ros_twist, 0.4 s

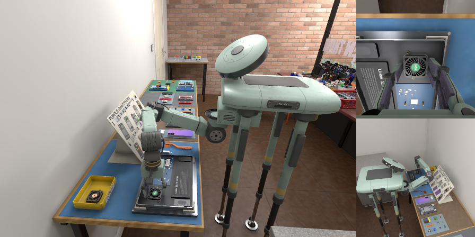R 459 416 29, 0 1 -100, 99 11 0, 59. Base. Camera 262 961 651, 16 -88 -45, -98 -18 0

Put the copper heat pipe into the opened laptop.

twist: {linear: {x: -0.001, y: 0.000, z: 0.007}, angular: {x: 0.00, y: 0.00, z: 0.00}}
gripper: {position: 0.066}
cmd_vel: {linear: {x: 0.000, y: 0.000}, angular: {z: 0.000}}
